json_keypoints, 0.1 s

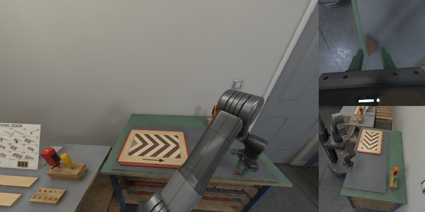R 350 -463 863, 0 0 -100, 100 -3 0, 39. Base. Camera -78 4 1517, 88 6 -47, 7 -100 0
{"arm": {"points": [350.0, -462.5, 982.6, 320.2, -461.9, 862.7, 379.4, -463.9, 862.6]}, "base": [0.0, 0.0, 0.000]}

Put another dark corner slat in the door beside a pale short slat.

{"arm": {"points": [350.4, -462.2, 974.9, 320.6, -461.7, 854.9, 379.8, -463.7, 854.9]}, "base": [0.0, 0.1, 0.000]}
